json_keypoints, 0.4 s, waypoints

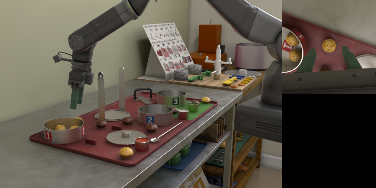R 656 344 84, 14 10 -99, 58 -81 0, 57. Base. Camera -274 1073 406, 63 -73 -24, -76 -65 0
{"arm": {"points": [639.3, 332.1, 202.4, 633.7, 375.2, 84.1, 678.2, 312.8, 84.2]}, "base": [0.0, 0.0, 0.000]}

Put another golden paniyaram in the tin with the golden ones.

{"arm": {"points": [639.1, 331.8, 139.5, 633.6, 374.7, 21.2, 678.0, 312.3, 21.3]}, "base": [0.0, 0.1, 0.000]}
